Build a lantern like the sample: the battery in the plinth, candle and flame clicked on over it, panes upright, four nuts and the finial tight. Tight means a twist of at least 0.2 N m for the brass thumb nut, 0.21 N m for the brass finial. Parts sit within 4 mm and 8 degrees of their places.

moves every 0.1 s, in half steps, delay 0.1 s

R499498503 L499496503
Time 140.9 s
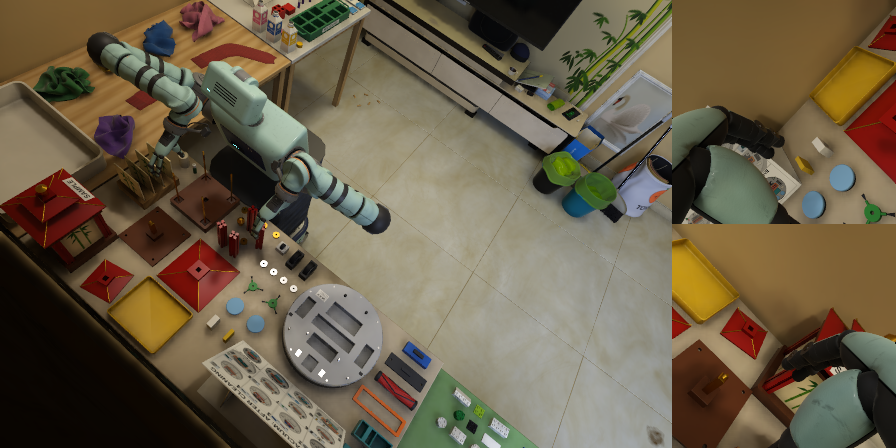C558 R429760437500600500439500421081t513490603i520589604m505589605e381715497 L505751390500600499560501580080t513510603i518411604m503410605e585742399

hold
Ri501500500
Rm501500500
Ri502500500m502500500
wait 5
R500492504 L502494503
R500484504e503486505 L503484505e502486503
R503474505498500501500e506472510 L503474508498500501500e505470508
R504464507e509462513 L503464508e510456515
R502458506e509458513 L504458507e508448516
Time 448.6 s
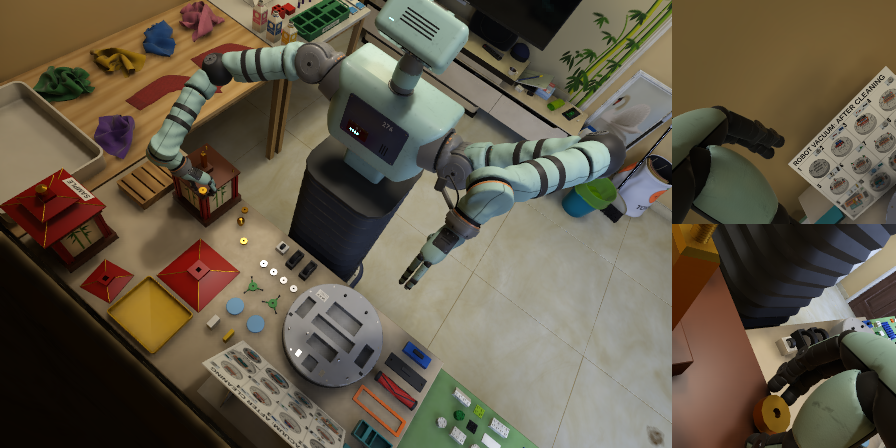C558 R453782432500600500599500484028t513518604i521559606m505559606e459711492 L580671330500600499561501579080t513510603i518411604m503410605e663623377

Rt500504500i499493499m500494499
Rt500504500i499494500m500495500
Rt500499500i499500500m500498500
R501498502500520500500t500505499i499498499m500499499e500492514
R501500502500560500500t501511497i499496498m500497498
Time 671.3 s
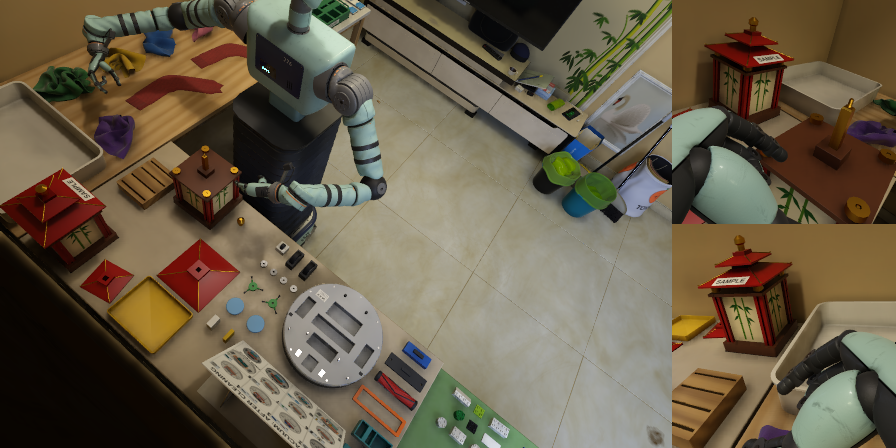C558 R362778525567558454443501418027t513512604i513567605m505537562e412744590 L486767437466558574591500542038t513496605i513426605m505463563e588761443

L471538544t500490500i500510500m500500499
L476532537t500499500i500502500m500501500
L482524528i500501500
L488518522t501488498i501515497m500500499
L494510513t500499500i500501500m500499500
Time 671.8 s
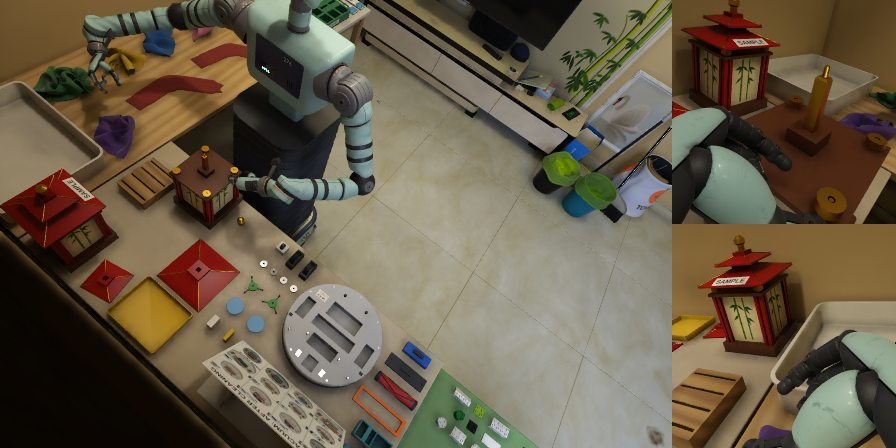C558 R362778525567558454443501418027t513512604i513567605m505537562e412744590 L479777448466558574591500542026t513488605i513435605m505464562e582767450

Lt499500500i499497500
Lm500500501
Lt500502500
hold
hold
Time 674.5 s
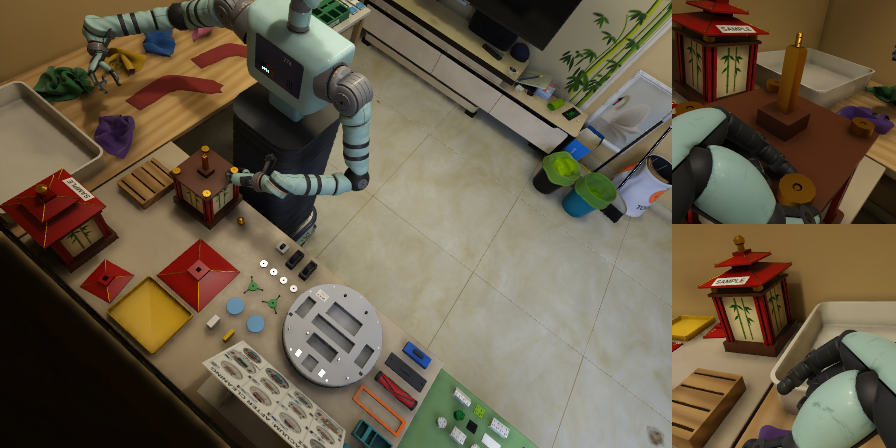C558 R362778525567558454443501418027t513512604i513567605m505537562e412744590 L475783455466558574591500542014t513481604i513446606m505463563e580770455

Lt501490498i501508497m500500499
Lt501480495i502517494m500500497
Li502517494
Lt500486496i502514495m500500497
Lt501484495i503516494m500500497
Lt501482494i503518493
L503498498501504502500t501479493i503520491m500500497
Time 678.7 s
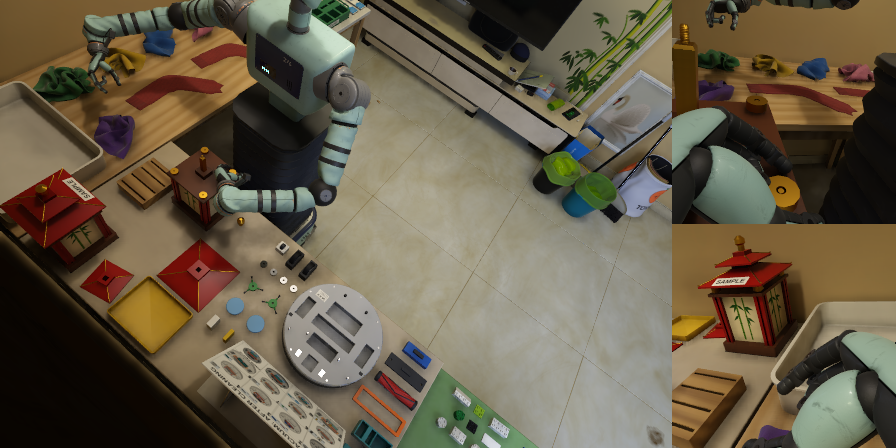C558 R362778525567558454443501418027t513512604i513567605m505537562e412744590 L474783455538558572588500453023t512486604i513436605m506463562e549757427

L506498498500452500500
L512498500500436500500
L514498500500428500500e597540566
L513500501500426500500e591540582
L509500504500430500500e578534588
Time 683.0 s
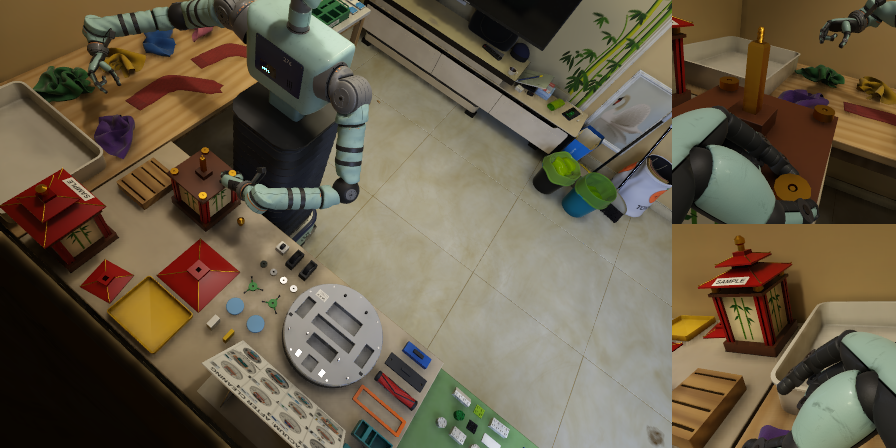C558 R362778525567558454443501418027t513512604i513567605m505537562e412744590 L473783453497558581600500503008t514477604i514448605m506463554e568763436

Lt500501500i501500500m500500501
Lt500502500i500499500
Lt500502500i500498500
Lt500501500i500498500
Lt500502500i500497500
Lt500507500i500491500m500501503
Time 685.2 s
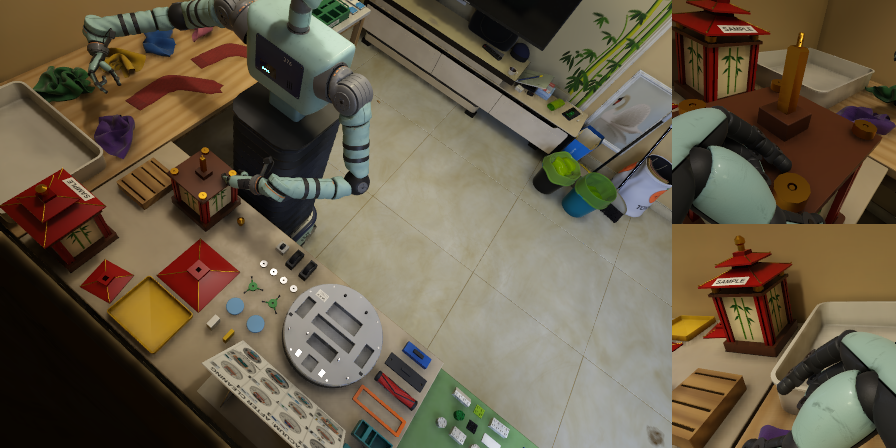C558 R362778525567558454443500418027t513512604i513567605m505537562e412744590 L474783452466558574591500542024t513486605i513435605m505464562e579769450

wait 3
Li500500501
L504498500
hold
hold
Lt500502500i499498500
hold
Li499497499
hold
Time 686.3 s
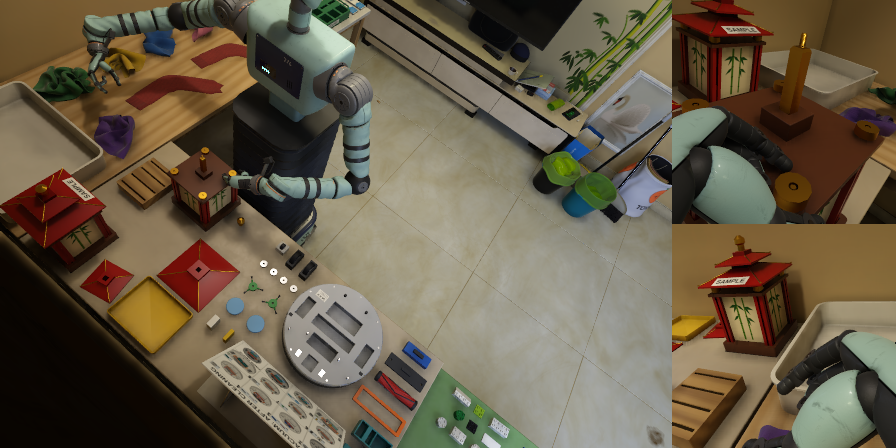C558 R362778525567558454443500418027t513512604i513567605m505537562e412744590 L474783452466558574591500542026t513488605i513434605m505464562e580769450

hold
hold
L502498496i499498500
L509488485
L514474474i499498500e506490484
L508458479i500501500
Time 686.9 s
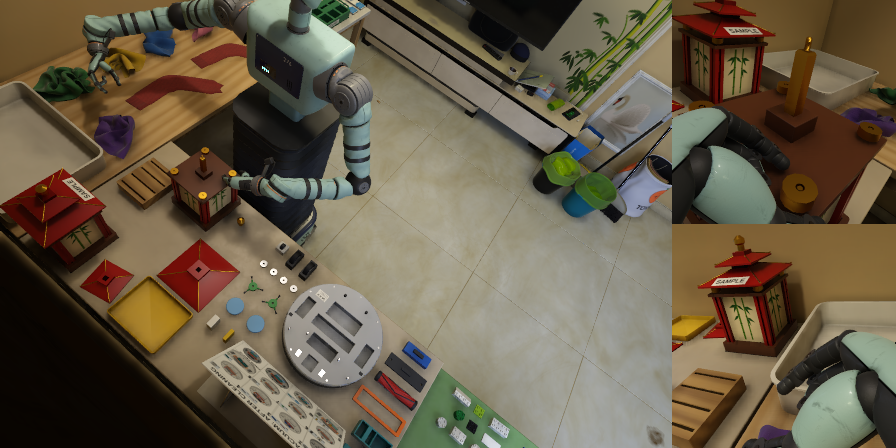C558 R362778525567558454443501418027t513512604i513567605m505537562e412744590 L475780449466558574591500542027t513488605i512432605m505464562e581767449

L498452482500496500500
L480464461500484500500i501501500
L464478435498474501500
L456490424498468501500e460510497
L457498421501464502500e457514506
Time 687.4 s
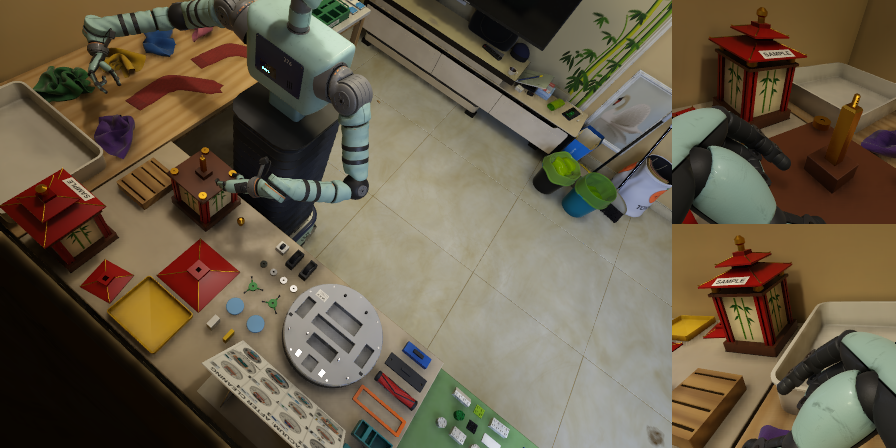C558 R362778525567558454443501418027t513512604i513567605m505537562e412744590 L468773436454558567582500557027t513488605i513433605m505464563e575766443

L461506432500468500500e462512508
L471514447498474501500
L482520464498480501500
L490524478500486500500
L496516490
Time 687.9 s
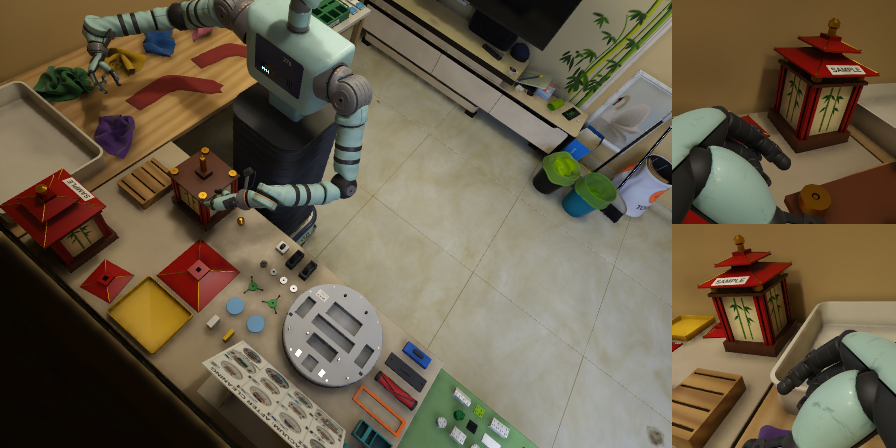C558 R362778525567558454443501418027t513512604i513567605m505537562e412744590 L460777422440558556568500573027t513488605i513433605m505464563e567769445

hold
hold
hold
L495506508
L485514514
L485514517
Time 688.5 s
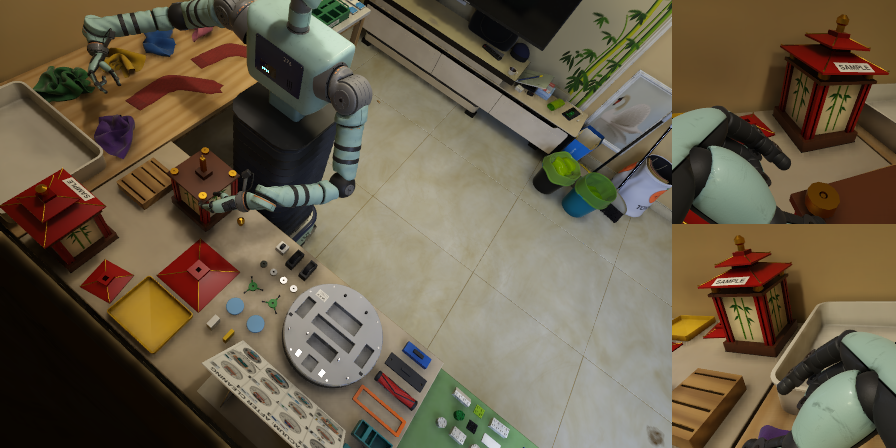C558 R362778525567558454443501418027t513512604i513567605m505537562e412744590 L458779423440558555568500574027t513488605i513433605m505464563e565770447

L486512516497498499500
L488510515
L492508510
L496504505
hold
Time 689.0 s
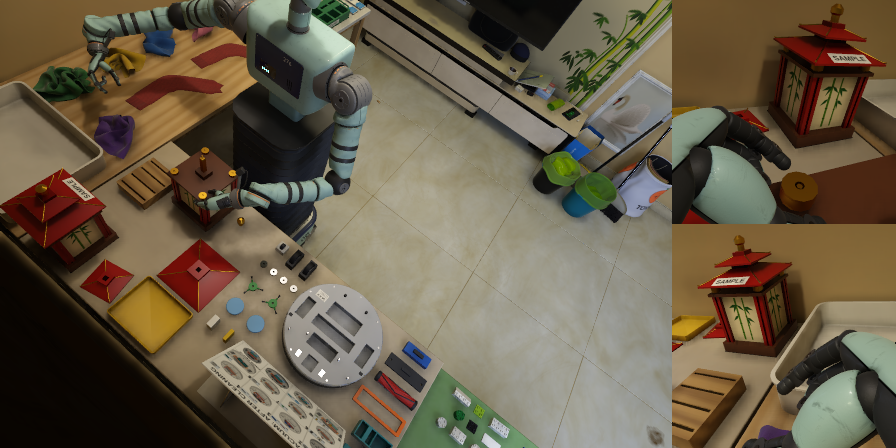C558 R362778525567558454443501418027t513512604i513567605m505537562e412744590 L454783426440559554567500574027t514488605i513433605m505464563e563771450

hold
Lt498497500i500502500
Lt498495500i500505500
hold
Lt498495500i500504500
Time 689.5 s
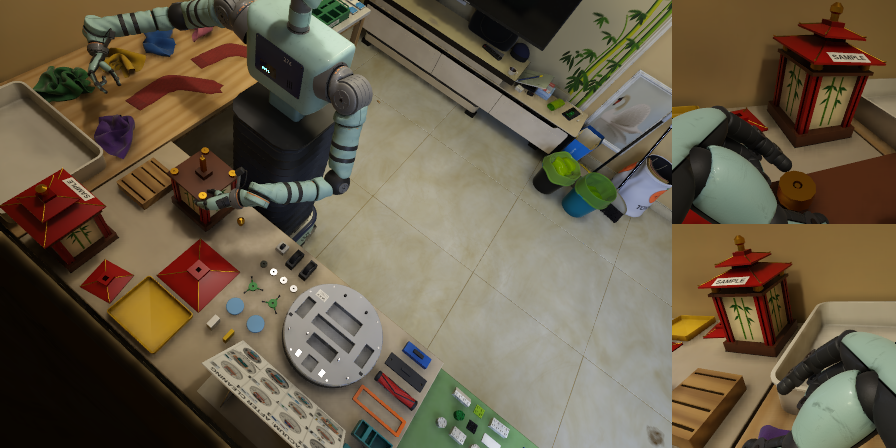C558 R362778525567558454443501418027t513512604i513567605m505537562e412744590 L454783426440559554567500574023t515486605i513437605m505464563e562771450

L502498499t498495500i500504500
Li500504500
Lt498494499i500504500
Lt498494499i500504500
Lt498494499i500504500
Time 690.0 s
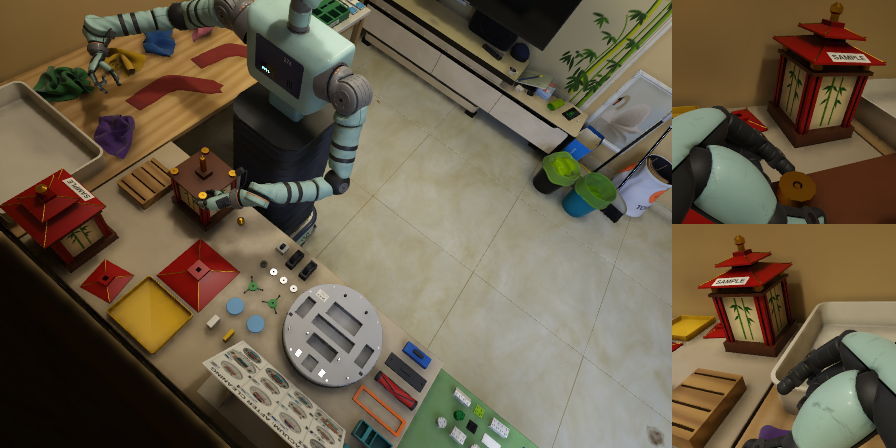C558 R362778525567558454443501418027t513512604i513567605m505537562e412744590 L454783426440559554567500574017t515483605i513442605m505464562e562771450

Li500504500
Lt498496500i500504500
Lt498496500i499500500
Lt498496500
Lt498496499i500505499
Lt499486496i502515495m500500498
Lt500478492i504524491m500500497
L502500499500504500500t501476491i505526489
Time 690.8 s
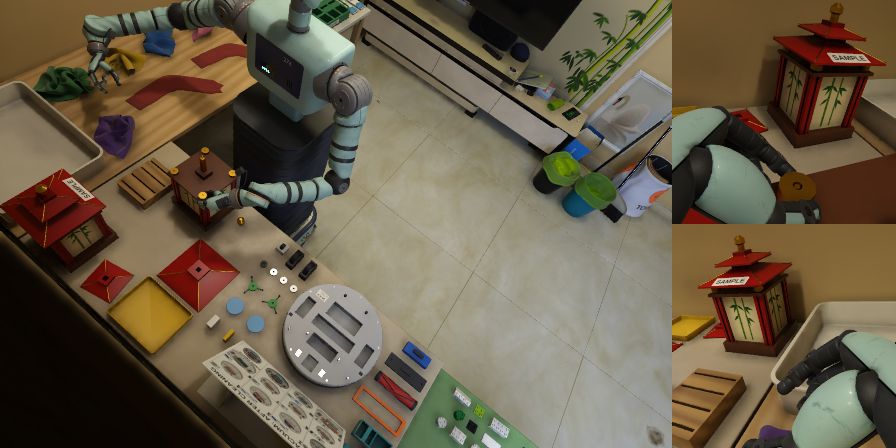C558 R362778525567558454443501418027t513512604i513567605m505537562e412744590 L454783426440559554567501574011t515478604i513445605m505463561e562771450

L500498500500522500500t500475491m500500497
L499498498502540499500t499479493i503523491
L498498497502548499500t500477492i505525490m500500497e474466433
L496496498500550500500t499476491i502527488
L498496494501550502500t500476491i498522490m500500497
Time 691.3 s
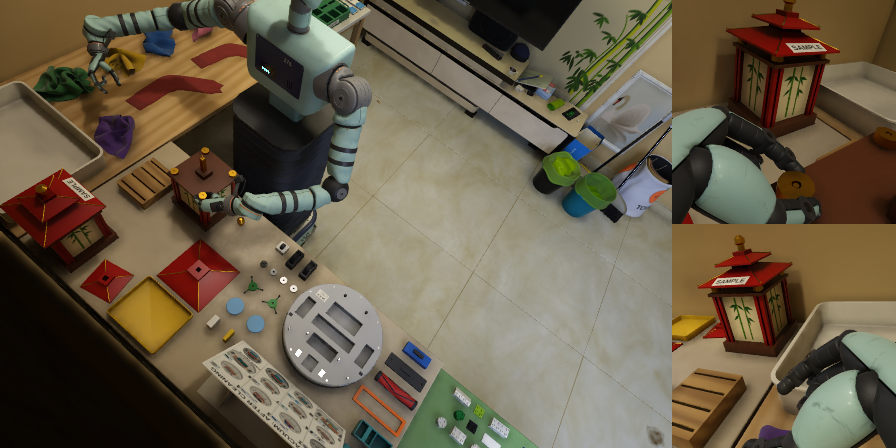C558 R362779525567558454443501418027t513512604i513567605m505537562e412744590 L453783427462559571588500547008t515477604i514449605m505463557e557764436

L501496490500550500500i503521490
L501498490500550500500
L499498491500550500500m500500498
L499496491500550500500
L499496491500548500500
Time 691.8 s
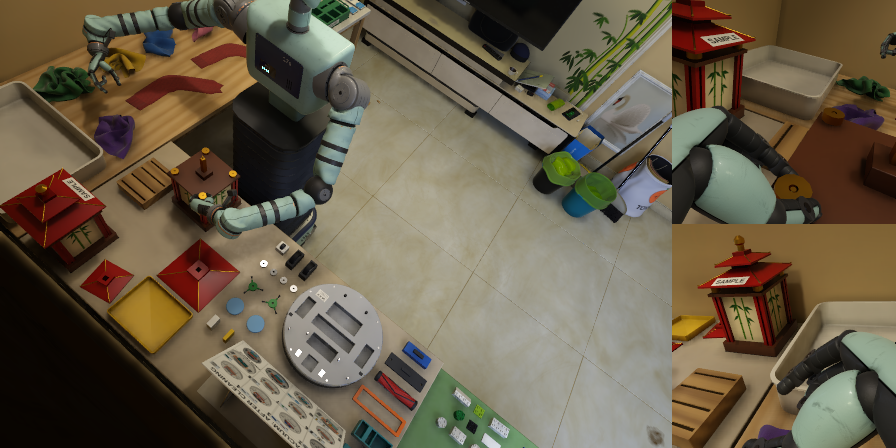C558 R362778525567558454443500418027t513512604i513567605m505537562e412744590 L453783427499558581600501501008t516477604i513449604m505463554e540754426

L499496491499530498500i504520491m500499499
hold
hold
hold
L503498501500500500500
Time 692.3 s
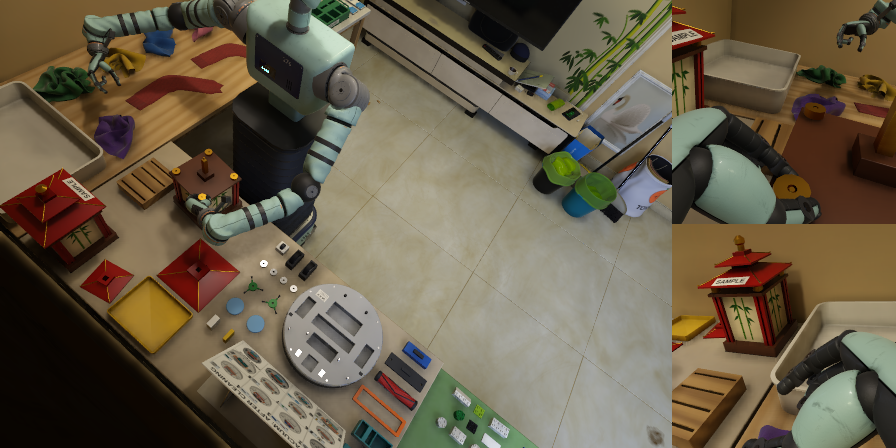C558 R362778525567558454443500418027t513512604i513567605m505537562e412744590 L453783426510559580599500488008t515476604i513449604m505462553e533750424

hold
hold
hold
L503498501500500500500
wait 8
Lt500484495i502513495
Lt500496499i501503499
Lt500501500i500499500
Lt500501500i500499500
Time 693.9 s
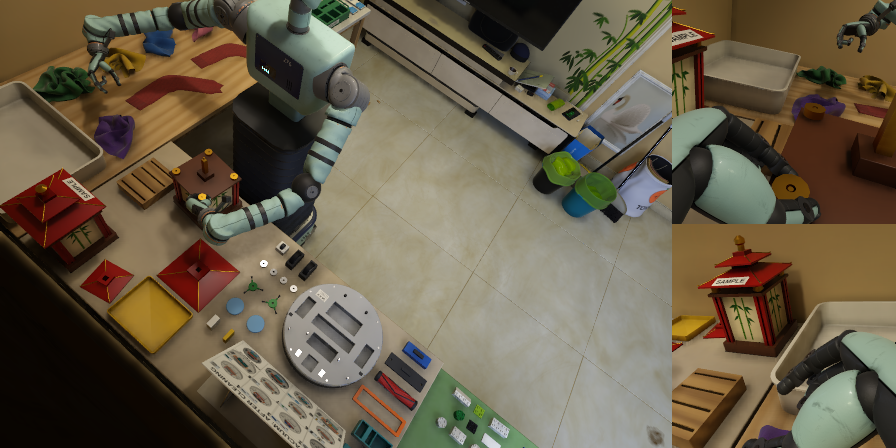C558 R362778525567558454443501418027t513512604i513567605m505537562e412744590 L453783427509558581599501488009t515477604i513448605m505462553e534750424

Lt500501500i500499500
Lt500502500i500498500
Lt499506500i499492501m500500502
Lt498509500i499487501m500501506
Lt498506500i499486500m500502506
Li500487500m500501506
Lt499500500i500491500m500500504
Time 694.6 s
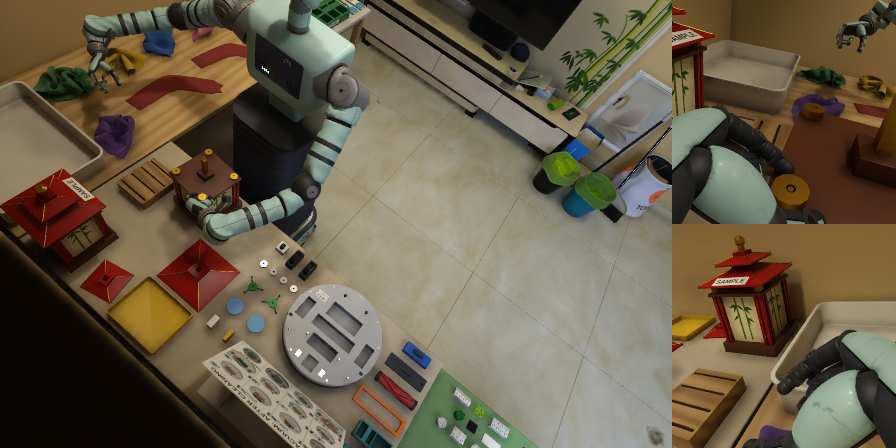C558 R362778525567558454443501418027t513512604i513567605m505537562e412744590 L453783427510558581599501488023t514486604i513436605m505464558e534750424

hold
Lt498500500i499495500m500499502
Lt499492499i500507500m500500501
L503498501500496500500t500483497i501518498m500500498
L505498497499482498500t501475494i502527495
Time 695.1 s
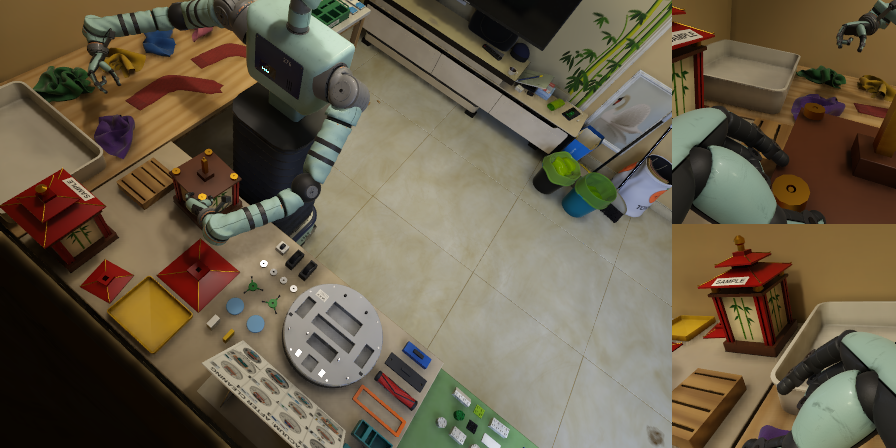C558 R362778525567558454443501418027t513512604i513567605m505537562e412744590 L453783427509558581599500489017t514480604i513436605m505464562e534750424

L508496497499464498500t501479494i502521495m500500497
L509496499500444500500t498510501i499490502m500500502
L510498501500430500500t498514501i498486502m500500502
L511500502500426500500t499515501i498486501e591552553
L510502505501426502500t499511500i499490500m500500501e575550566
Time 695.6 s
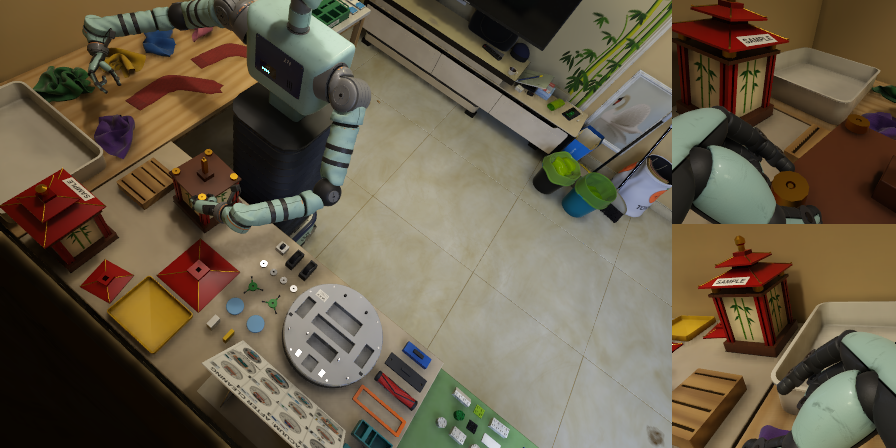C558 R362778525567558454443500418027t513512604i513567605m505537562e412744590 L454783426467559574591499541024t513486604i513436605m505464561e556762432

L509502506501430502500t499507500i499496500e555546574
L507498507499442503500t497504500i500502500e531542578
L505498504499468503500t496501500i500504500e512526552
Lt497499500
Lt497497500
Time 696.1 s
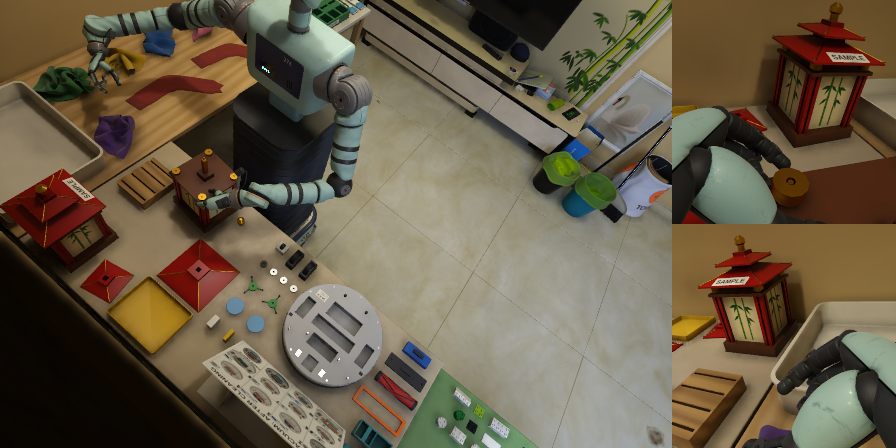C558 R362778525567558454443500418027t513512604i513567605m505537562e412744590 L454783426440558555567500574031t513492604i512434605m505464562e564770446

Lt497496500
Lt497494500
Lt496493500
Lt496493500
Lt496493500
L501502494
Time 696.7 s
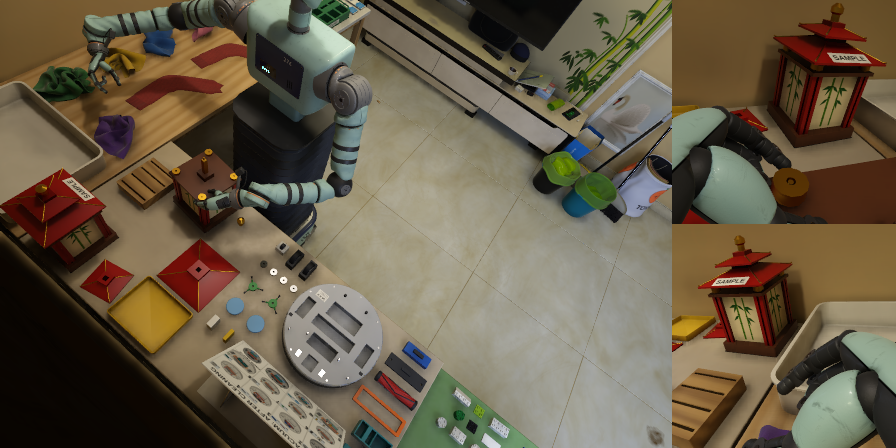C558 R362778525567558454443500418027t513512604i513567605m505537562e412744590 L454783426440558555567500574026t514489605i512435605m505464562e564770446

L501502490t496494499
hold
Lt495496499
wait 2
Lt497495500i500504500
Lt498495500i500505500
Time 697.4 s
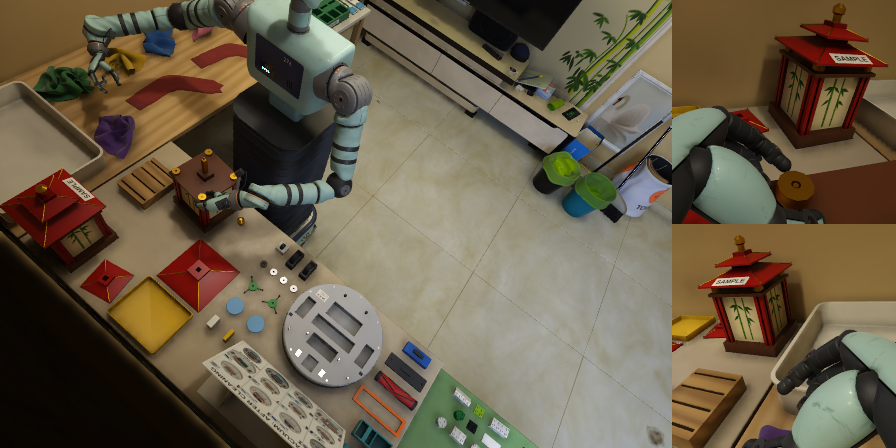C558 R362778525567558454443500418027t513512604i513567605m505537562e412744590 L454783425440558555567500574022t514484604i512435605m505464562e564769445

Li500505500
Lt498495500i500505500
Lt498495500i500505500
Lt498495500i500505500
Lt498494499i500505500
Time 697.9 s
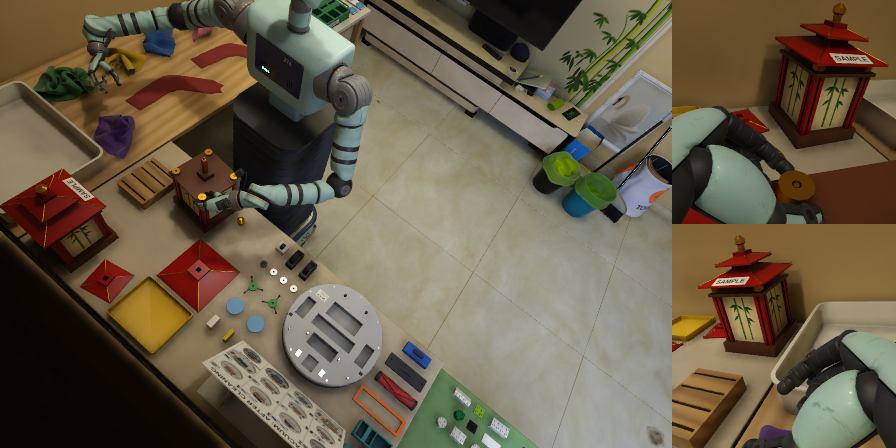C558 R362778525567558454443501418027t513512604i513567605m505537562e412744590 L454783425440558555567500574015t515481605i513442605m505464562e564769445

Lt498494499i500503500
L502500499t498498499
Lt499489497i502511497m500500499
Lt500479493i503520493m500500497
Lt501474490i504525490
L502500499500504500500m500500497
L502500499500516500500i504525489m500500497
L501500497500528500500t500474490
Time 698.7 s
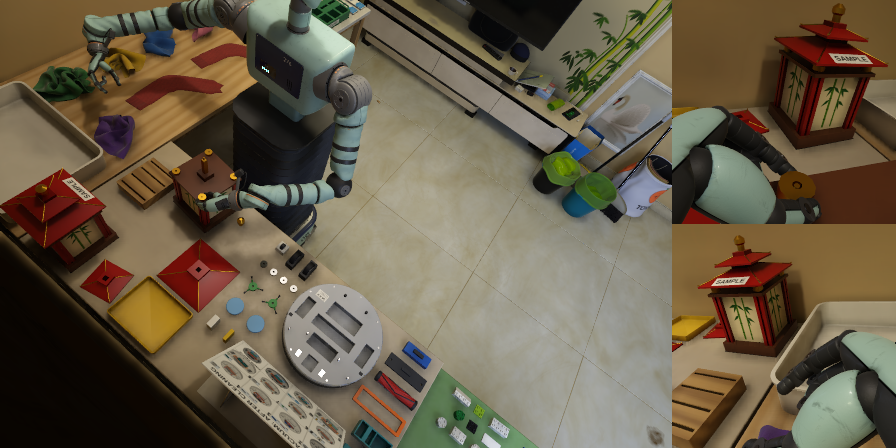C558 R362778525567558454443501418027t513512604i513567605m505537562e412744590 L454783425440558555568501573010t515477604i513445605m505464559e564769445

L498498497502534499500m500500497
L498498497502534499500
L501496497500534500500m500500498
L501496497500534500500m500500498
L503498501500496500500m500499498
